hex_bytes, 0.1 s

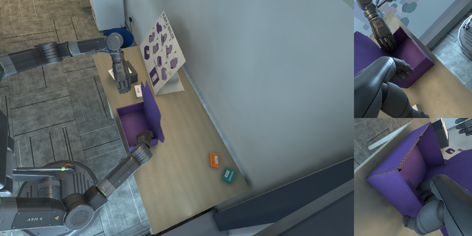R -2 1041 442, 39 91 16, -40 1 92, 26, tips 15 26 125, 21 68 125, 4 67 125, -13 68 121, -27 71 109. L -168 929 727, 2 99 12, -28 -11 96, 84, tips 15 3 124, 21 -96 125, 4 -96 125, -13 -97 122, -28 -98 106. Base. Camera 1862, 12 86 50, 99 -14 0

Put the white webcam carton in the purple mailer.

7F37FA7468078117F9ACF8008008008008008008008008008008008008008008008008008008008008001F4800800800800800800800800800800800800800800800800800800
